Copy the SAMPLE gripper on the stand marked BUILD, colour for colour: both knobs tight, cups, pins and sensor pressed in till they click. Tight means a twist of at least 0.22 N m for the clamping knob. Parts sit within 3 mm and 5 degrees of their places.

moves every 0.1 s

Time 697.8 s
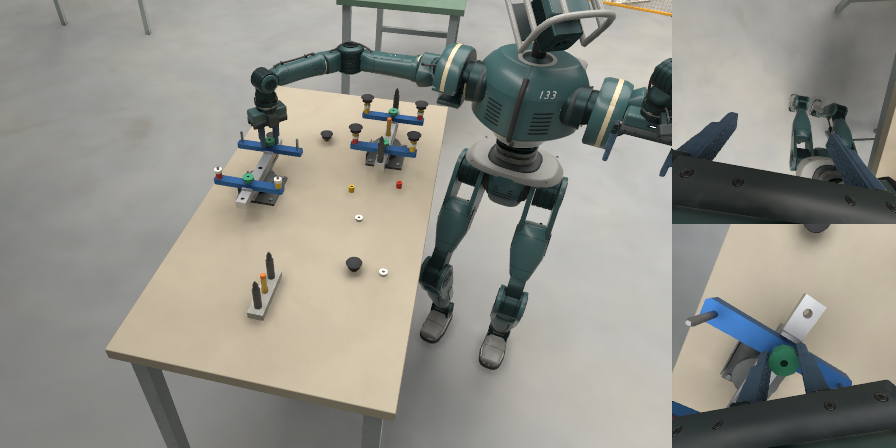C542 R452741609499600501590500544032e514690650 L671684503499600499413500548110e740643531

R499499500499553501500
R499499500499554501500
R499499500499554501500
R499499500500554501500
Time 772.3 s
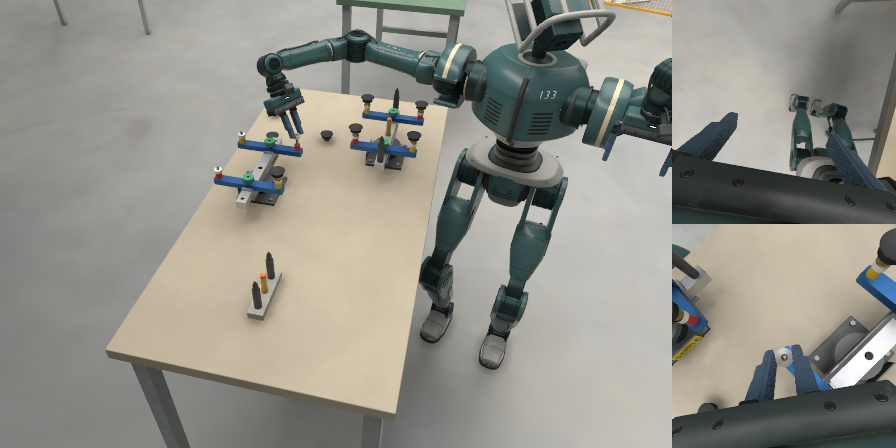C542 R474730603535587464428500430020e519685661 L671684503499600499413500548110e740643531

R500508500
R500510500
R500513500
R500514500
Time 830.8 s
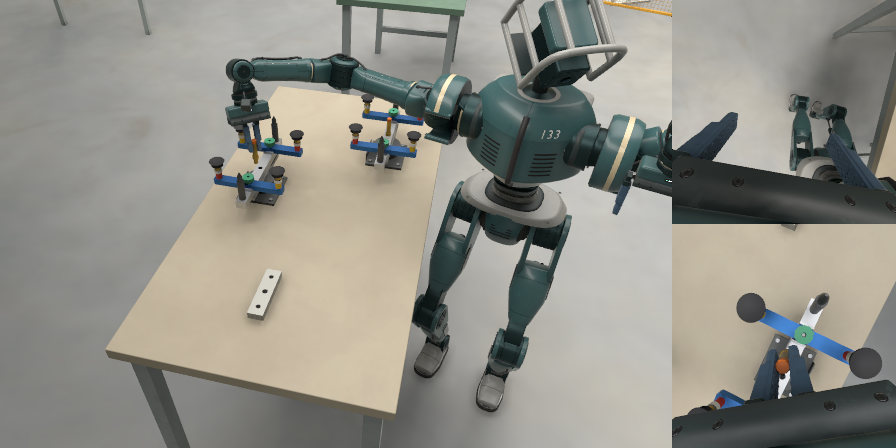C542 R447721573514594468409499459013e508684615 L660684456499600499412500548110e728643485

R494524548
R495522540501500500500
R496517531
R498509517
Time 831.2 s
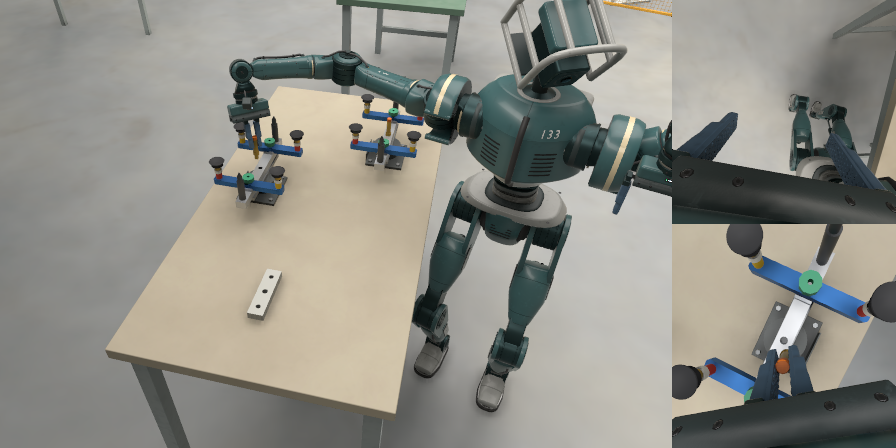C542 R445729588514594468409500459013e511683619 L660684456499600499412500548110e728643485

hold
R500500500
hold
R501501498
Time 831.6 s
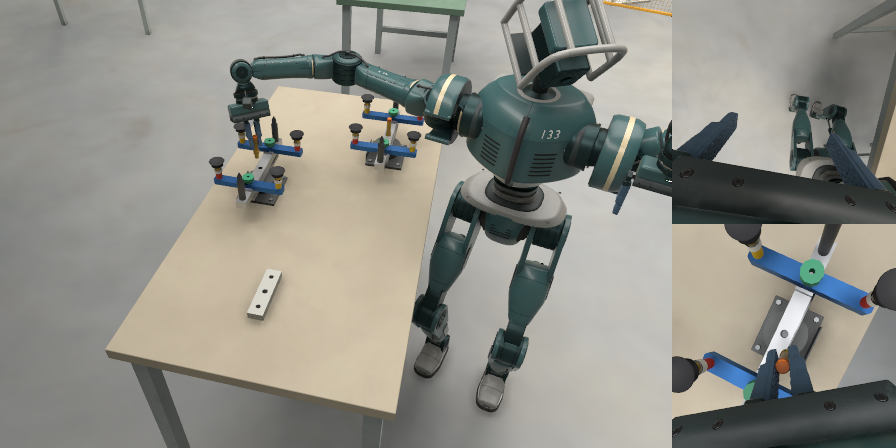C542 R444731591514594469409500460013e511683619 L660684456499600499412500548110e728643485

R504503489
R507504481
R508505482
R505506489
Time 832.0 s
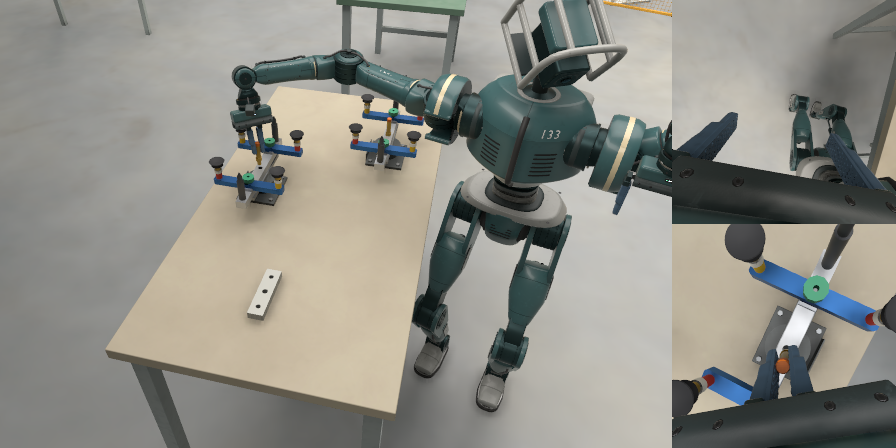C542 R447733585514594469409500459013e512682620 L660684456499600499412500548110e728643485

R502507495
R500507498
R500508500
R500509500
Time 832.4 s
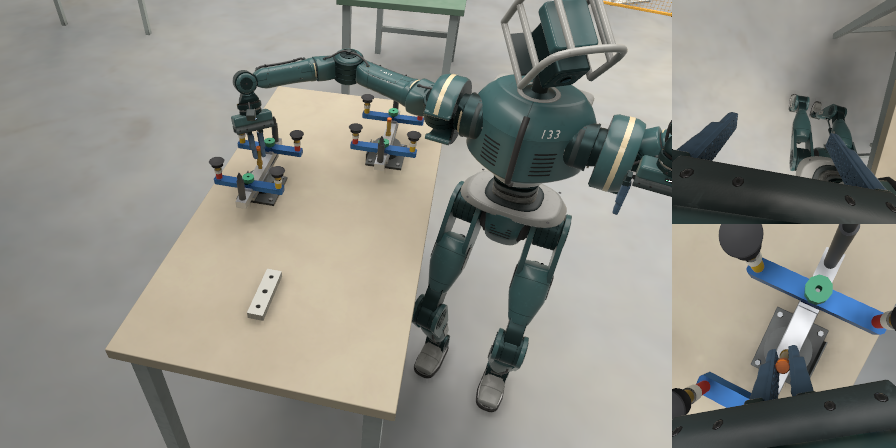C542 R447736584514594469409500460013e512682620 L660684456499600499412500548110e728643485

R500512500
R500514500
R500514500
R500517500
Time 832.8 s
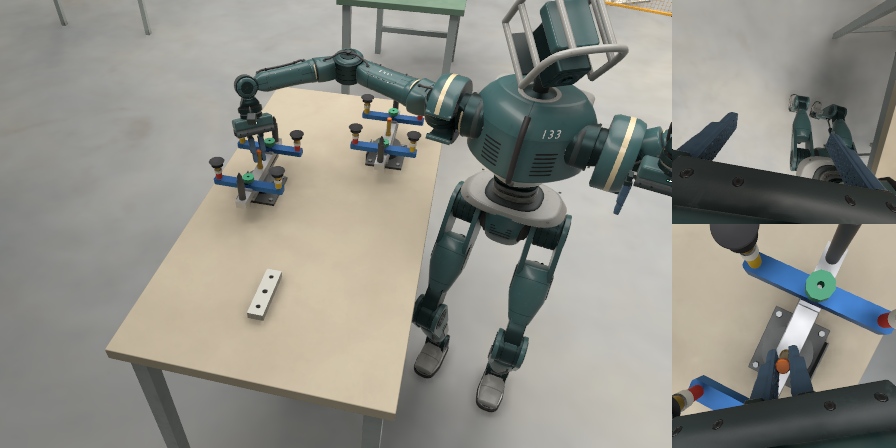C542 R447739584513594468408499460013e512682620 L660684456499600499412499548110e728643485

R500518500
hold
hold
hold
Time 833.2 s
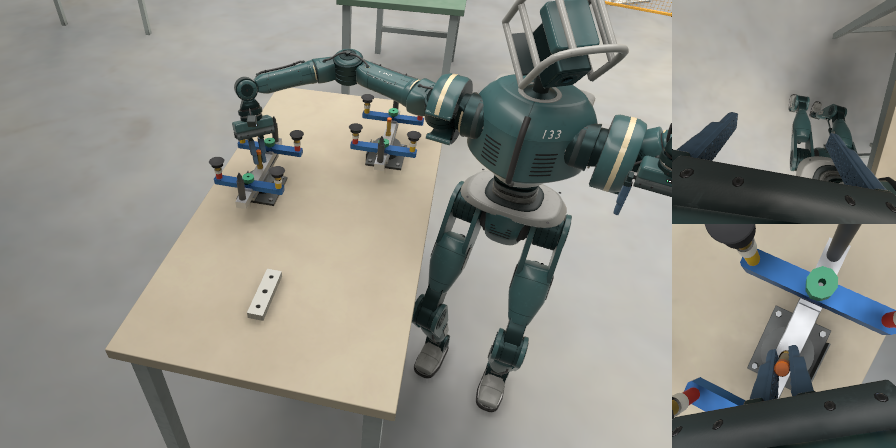C542 R447741584513594468408499460013e511683620 L660685456499600499412499548110e728643485

R500504500
R500499500
R500497500
hold
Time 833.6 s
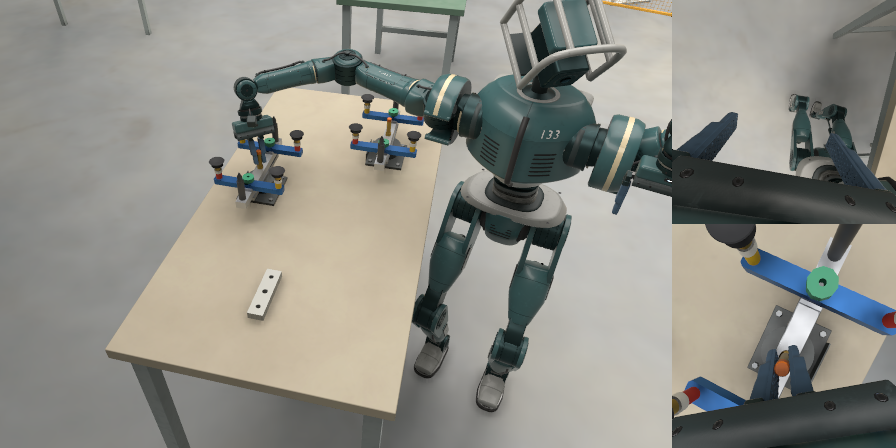C542 R447741584514594468409500460013e512683620 L659684456499600499412500548110e728643485

hold
R500497500500500500522
hold
hold
R500500501501500500500
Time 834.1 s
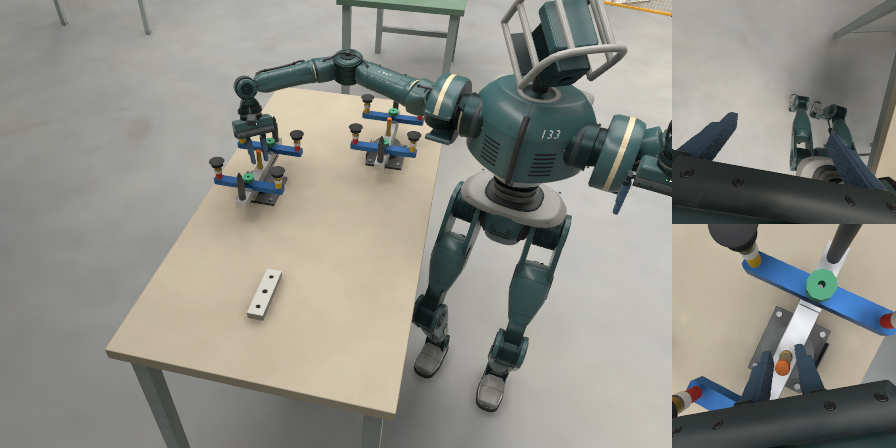C542 R447740584514594468409500460027e512682620 L660684456499600499412500548110e728643485

hold
hold
R500498500
R500484500
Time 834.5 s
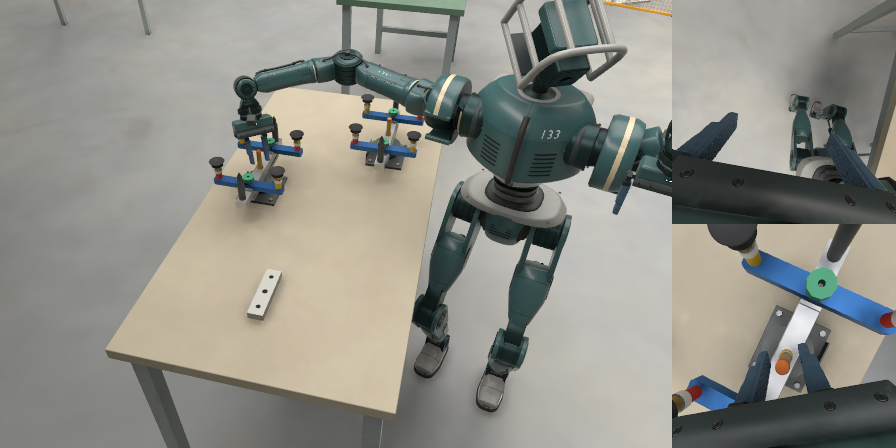C542 R447739584514594469409500460035e512682620 L660684456499600499412500548110e728643485

R502469500
R509462499
R518463498e511497513
R531468496e519497521
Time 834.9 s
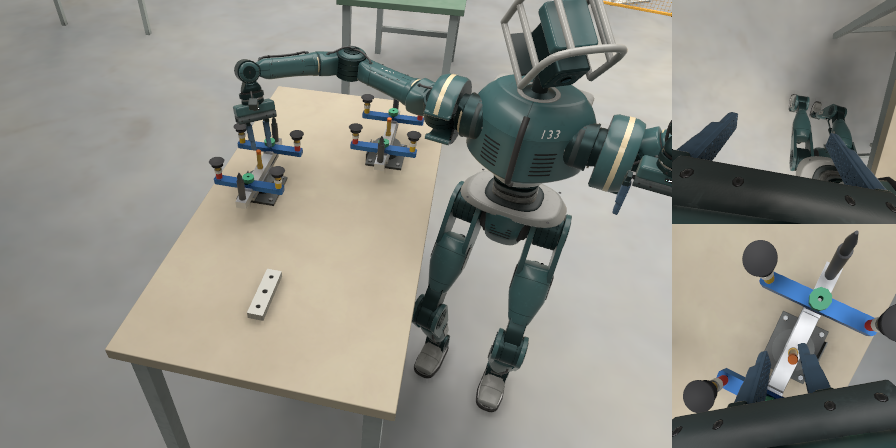C542 R451725584514594469409500460035e514681623 L660684456499600499412500548110e728643485

R541472495
R546474495
R546475495
R539479495
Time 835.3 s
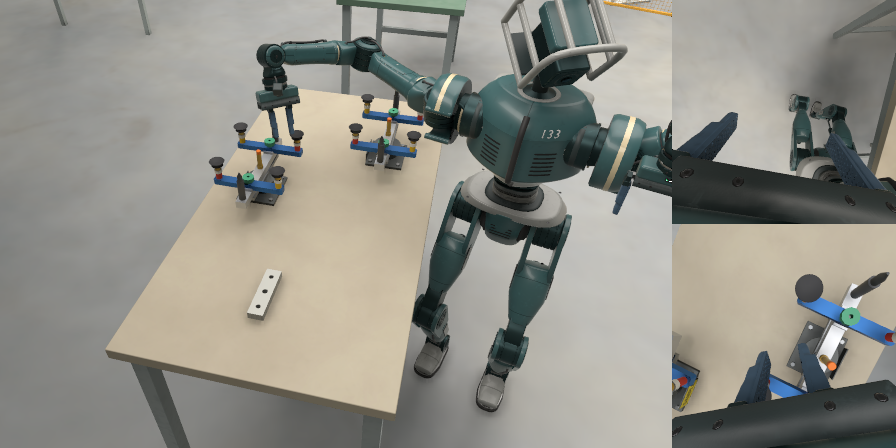C542 R467715582513594469408500460035e526678633 L660684456499600499412500548110e728643485

R529484496
R516491498
hold
hold
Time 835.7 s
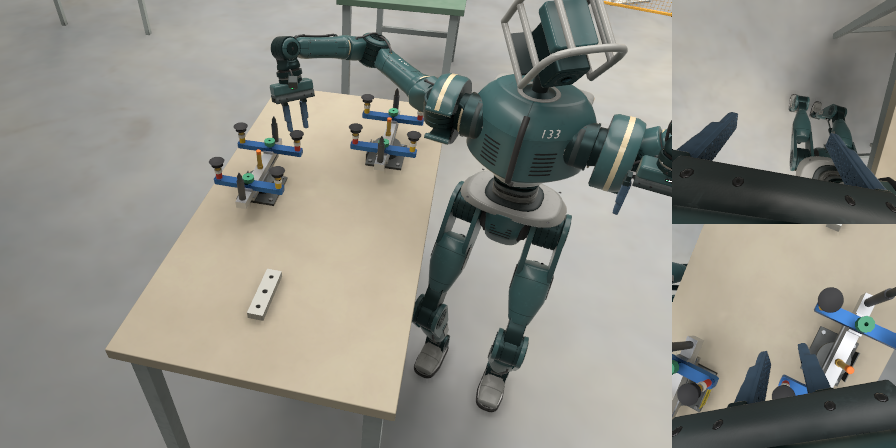C542 R477709581514594469408500460035e530677637 L660684456499600499412500548110e728643485

hold
hold
hold
hold
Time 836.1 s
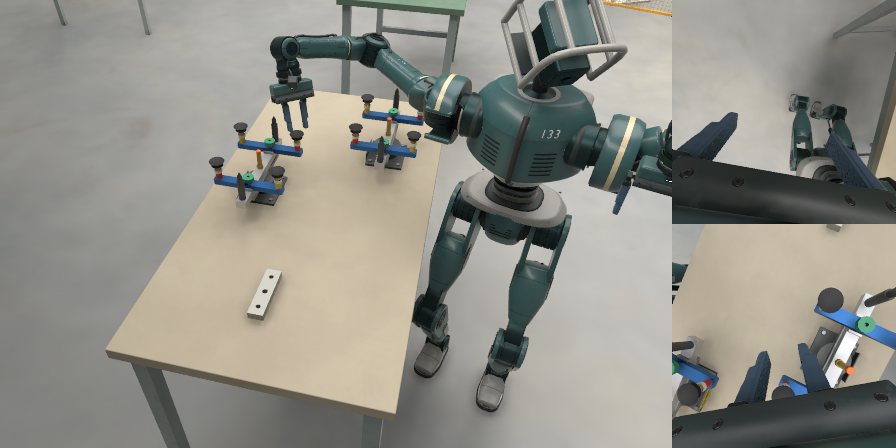C542 R477710581514594469409500460035e530677636 L660684456499600499412500548110e728643485

hold
hold
hold
hold
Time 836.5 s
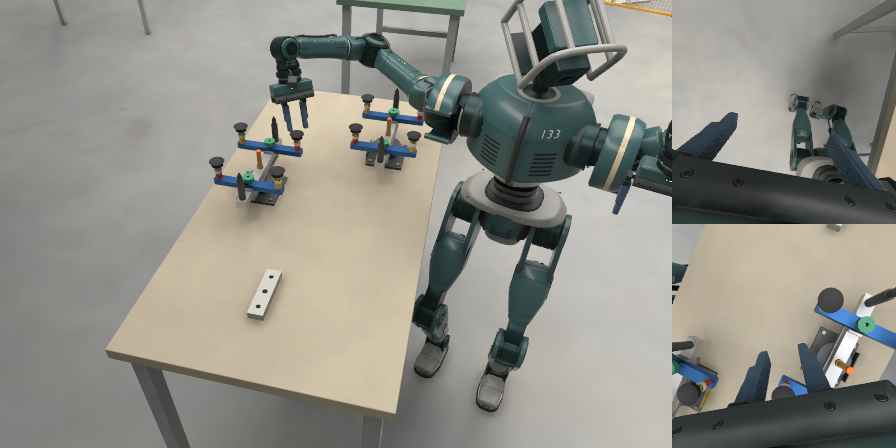C542 R477710581514594469409500460035e530677636 L660684456499600499412500548110e728643485

done
